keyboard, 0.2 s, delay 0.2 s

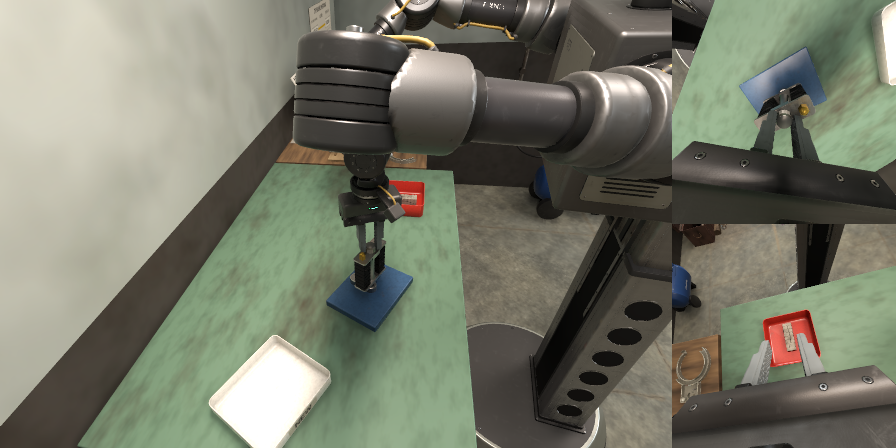R 115 458 908, 63 77 -13, -21 0 -98, 36. L 38 483 545, 0 100 0, -98 0 -21, 22. Camera 640, -4 62 79, 100 7 0

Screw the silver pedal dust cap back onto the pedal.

L> e22 x22
